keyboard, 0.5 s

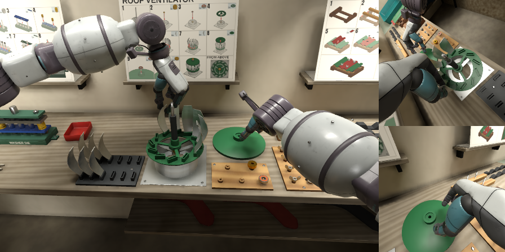R 206 506 724, -35 84 41, 75 0 66, 38, tips 21 18 153, 22 98 154, 8 54 93. L -92 398 726, -33 93 18, -89 -37 26, 0, tips 22 -43 153, 25 -68 155, 9 -56 79. Base. Camera 574, -2 55 84, 100 3 0

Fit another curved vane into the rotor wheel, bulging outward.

L> a33 r42 s13 i1 q6 j1 z7 index -1 -3 0 middle 0 0 9
